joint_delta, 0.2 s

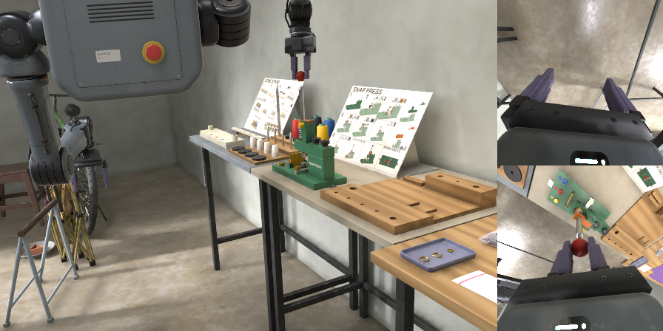R joints 124 -4 106 108 69 36 18, 349 -517 1146, -12 7 -99, -52 -85 0, 31. L joints 7 0 -4 95 2 -102 2, 469 220 821, 0 0 -100, 0 100 0, 94. Torso joints 478. Base. Camera -1126 -71 1268, 95 -16 -26, -19 -98 -7

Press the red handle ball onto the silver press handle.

R494500502505497492496469 B500500500
